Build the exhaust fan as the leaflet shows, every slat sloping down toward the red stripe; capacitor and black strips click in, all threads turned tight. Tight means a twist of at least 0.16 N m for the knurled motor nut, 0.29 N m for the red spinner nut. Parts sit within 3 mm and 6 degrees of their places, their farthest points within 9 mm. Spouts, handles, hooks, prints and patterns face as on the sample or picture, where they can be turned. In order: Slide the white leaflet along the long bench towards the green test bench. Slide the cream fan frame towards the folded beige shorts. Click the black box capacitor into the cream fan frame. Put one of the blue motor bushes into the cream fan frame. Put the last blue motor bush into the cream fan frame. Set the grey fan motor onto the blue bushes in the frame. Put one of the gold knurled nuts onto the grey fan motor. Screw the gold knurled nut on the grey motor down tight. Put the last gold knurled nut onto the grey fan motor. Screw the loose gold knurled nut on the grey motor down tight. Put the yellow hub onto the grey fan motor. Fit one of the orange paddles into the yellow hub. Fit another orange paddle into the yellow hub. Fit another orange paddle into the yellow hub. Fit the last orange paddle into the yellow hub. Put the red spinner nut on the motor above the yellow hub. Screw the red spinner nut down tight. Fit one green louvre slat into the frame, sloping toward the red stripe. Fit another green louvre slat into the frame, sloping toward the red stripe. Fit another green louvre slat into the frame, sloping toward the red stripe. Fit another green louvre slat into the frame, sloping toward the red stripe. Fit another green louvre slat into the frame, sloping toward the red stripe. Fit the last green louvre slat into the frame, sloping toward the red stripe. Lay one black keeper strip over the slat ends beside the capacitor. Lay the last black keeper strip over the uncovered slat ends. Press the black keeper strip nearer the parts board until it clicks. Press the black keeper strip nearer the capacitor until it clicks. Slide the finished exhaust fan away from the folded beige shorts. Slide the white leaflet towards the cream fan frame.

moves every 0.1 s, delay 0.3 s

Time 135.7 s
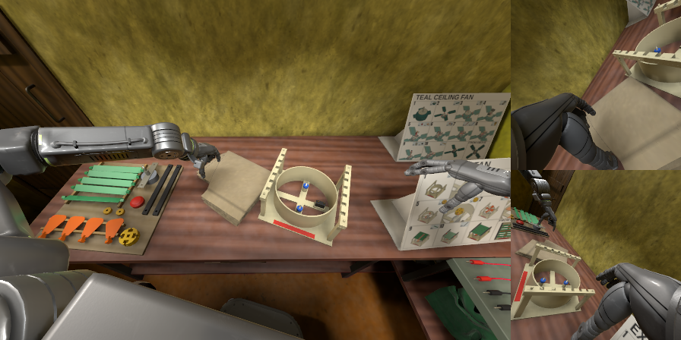C549 R596587307476595517454473585081t513490603i518589604m503590605r489590602l476588586e626561207 L459614350500600500452500412048t513502604i513420606m505463562r492466555l482467550e386550291 E514549

L425510518500498501500
L425509518501498501500
L425509518501498501500
L426509518501498501500
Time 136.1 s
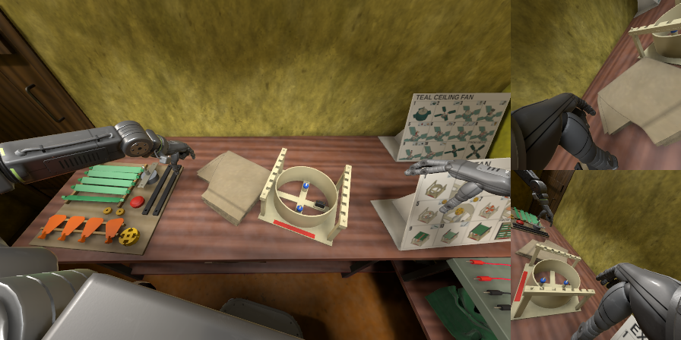C549 R596586307476595517454473585081t513490603i518589604m503590605r489590602l476588586e626561208 L435618357501600499455500411048t513502604i513420606m505463562r492466555l482467550e379554279 E514549

L427509517500498501500
L433509516500498501500
L442510514
L456511511501499501500
